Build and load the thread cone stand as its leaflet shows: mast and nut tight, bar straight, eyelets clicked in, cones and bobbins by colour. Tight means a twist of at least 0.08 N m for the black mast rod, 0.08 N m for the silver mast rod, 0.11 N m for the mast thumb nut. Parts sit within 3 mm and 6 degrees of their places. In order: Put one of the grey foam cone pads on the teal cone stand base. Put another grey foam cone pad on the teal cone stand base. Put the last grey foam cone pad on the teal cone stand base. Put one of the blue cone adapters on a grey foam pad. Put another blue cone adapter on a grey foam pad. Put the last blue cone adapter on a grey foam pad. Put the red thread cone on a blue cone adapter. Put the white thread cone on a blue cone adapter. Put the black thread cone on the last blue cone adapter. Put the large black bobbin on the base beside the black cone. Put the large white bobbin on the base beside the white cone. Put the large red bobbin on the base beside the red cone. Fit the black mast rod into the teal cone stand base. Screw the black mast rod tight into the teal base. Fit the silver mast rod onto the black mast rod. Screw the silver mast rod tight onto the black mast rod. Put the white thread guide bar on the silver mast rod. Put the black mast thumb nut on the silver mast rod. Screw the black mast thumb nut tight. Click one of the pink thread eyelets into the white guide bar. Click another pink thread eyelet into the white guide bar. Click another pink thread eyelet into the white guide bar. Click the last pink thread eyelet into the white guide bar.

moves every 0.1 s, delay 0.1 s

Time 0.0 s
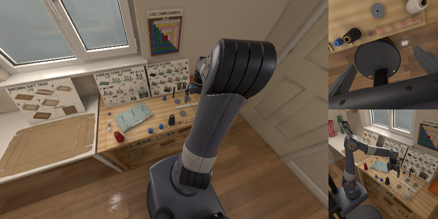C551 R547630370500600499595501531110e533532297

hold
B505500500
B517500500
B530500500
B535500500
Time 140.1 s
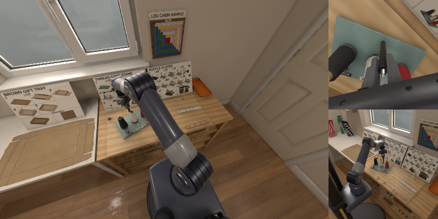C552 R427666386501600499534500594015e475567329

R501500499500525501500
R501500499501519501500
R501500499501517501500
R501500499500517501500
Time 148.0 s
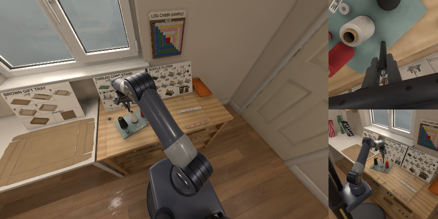C551 R428662388501600500400501506015e477563331

R501499499500553501500
R501499499500552501500
R501499499500552501500
R501499499500550501500
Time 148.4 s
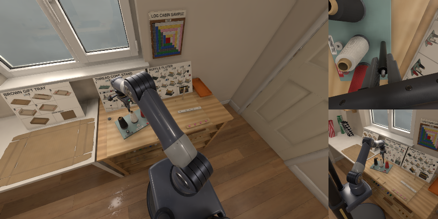C551 R428662388501600500428501570015e477563331

R501499499500538501500
R501499499500525501500
R501499499500518501500
R501499499500517501500
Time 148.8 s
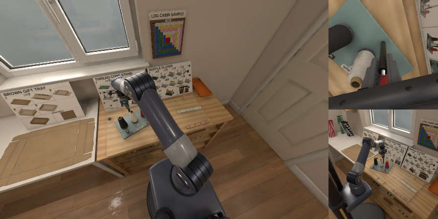C551 R428662388501600499478501598015e477563331

R501499499500517501500
R501499499500520501500
R501499499500532501500
R501499499500545501500
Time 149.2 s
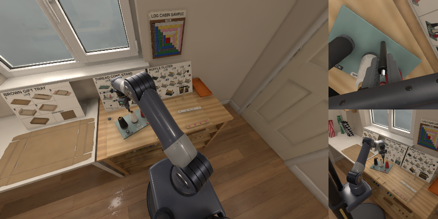C551 R428662388501600499512501599015e477563331

R501499499501551501500
R501499499501553501500
R501499499501552501500
R501499499501552501500
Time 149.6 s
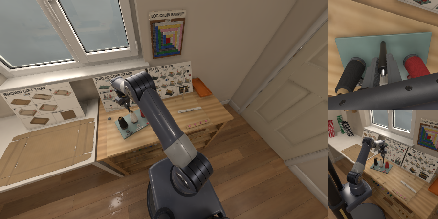C551 R428662388501600499571500570015e477563331

R501498499501553501500
R501498499500553501500
R501498499500553500500
R501498499500553500500
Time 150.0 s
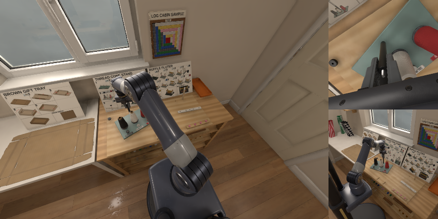C551 R428662388501600499599499488015e477563331

R501498499501552501500
R501498499501550500500
R501498499500537500500
R501498499500524500500
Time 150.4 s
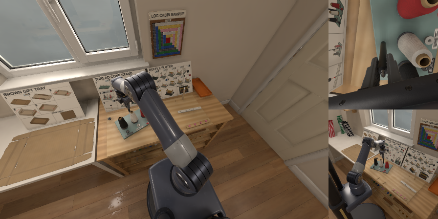C551 R428662388501600499570499428015e477563331

R501498499500519500500
R501498499500518500500
R501498499500517500500
R501498499500519500500
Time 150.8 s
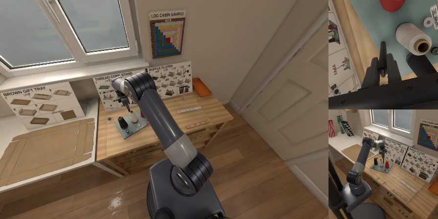C551 R428662388501600499539499408015e477563331

R501498499500532500500
R501498499500545500500
R501498499500551500500
R501498499500549500500
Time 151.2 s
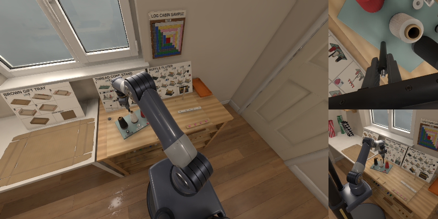C551 R428662388501600499486499401015e477563331

R501498499500531500500
hold
hold
hold
